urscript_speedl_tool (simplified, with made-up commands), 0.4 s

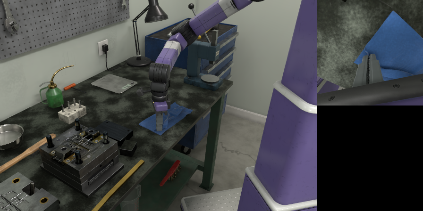R 10 716 1029, 0 100 0, -18 0 98, 2. Camera 734, 1 51 86, 100 -1 0

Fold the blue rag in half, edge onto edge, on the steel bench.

speedl(in_tool([-0.001, 0.001, 0.001, 0.00, 0.00, 0.00]), a=5)
rq_move(185)
